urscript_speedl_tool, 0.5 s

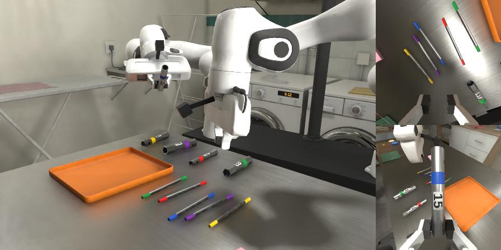R -80 182 1036, 18 51 -84, -98 0 -21, 21. L 78 256 734, -8 99 -9, -23 7 97, 24. Camera 1244, 0 29 96, 100 -1 0

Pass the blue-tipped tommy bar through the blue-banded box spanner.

speedl(in_tool([0.000, 0.000, 0.000, 0.00, 0.00, 0.00]), a=5) # right
rq_move(252) # right
speedl(in_tool([0.027, 0.006, 0.054, 0.01, 0.03, -0.92]), a=5) # left
rq_move(179) # left
